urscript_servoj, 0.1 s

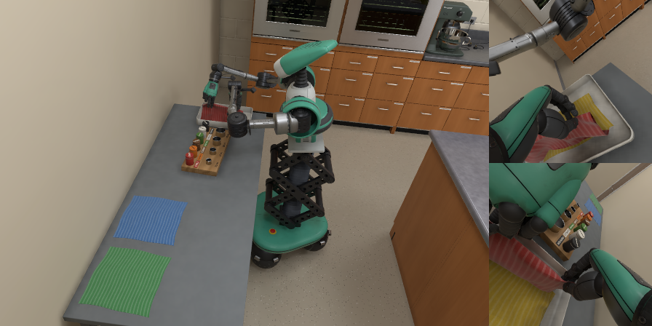R joints 59 44 -37 95 88 -84 -57, 538 -169 111, 20 0 -98, 1 100 0, 0, tips 14 38 125, 25 48 125, 6 51 126, -10 43 56, -22 42 51. L joints 90 13 -82 100 86 -61 -4, 375 -169 112, 0 0 -100, 0 100 0, 0, tips 16 -41 123, 23 -56 125, 7 -55 124, -10 -43 56, -22 -42 51. Torso joints 229. Base. Camera 243 1696 1190, 3 -78 -62, -99 -9 7
servoj([1.0366, 0.7694, -0.6394, 1.6538, 1.5325, -1.4669, -1.0014]) # right
rq_move(255) # right
set_thumb([0.014, 0.038, 0.125]) # right
set_index([0.025, 0.048, 0.125]) # right
set_middle([0.006, 0.051, 0.126]) # right
set_ring([-0.010, 0.043, 0.056]) # right
set_little([-0.022, 0.042, 0.051]) # right
servoj([1.5741, 0.2275, -1.4339, 1.7502, 1.5020, -1.0564, -0.0779]) # left
rq_move(255) # left
set_thumb([0.016, -0.041, 0.123]) # left
set_index([0.023, -0.056, 0.125]) # left
set_middle([0.007, -0.055, 0.124]) # left
set_ring([-0.010, -0.043, 0.056]) # left
set_little([-0.022, -0.042, 0.051]) # left
set_torso([0.229])
set_base([0.000, 0.000, 0.0000])

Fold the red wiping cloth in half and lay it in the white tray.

servoj([1.0160, 0.7912, -0.6280, 1.6471, 1.5439, -1.4630, -1.0331]) # right
rq_move(254) # right
set_thumb([0.016, 0.053, 0.120]) # right
set_index([0.022, 0.041, 0.123]) # right
set_middle([0.006, 0.044, 0.122]) # right
servoj([1.5785, 0.1906, -1.4588, 1.7150, 1.4933, -1.0319, -0.0735]) # left
set_thumb([0.016, -0.048, 0.121]) # left
set_index([0.023, -0.051, 0.123]) # left
set_middle([0.006, -0.051, 0.122]) # left
set_ring([-0.010, -0.042, 0.056]) # left
set_base([0.000, 0.000, 0.0001])
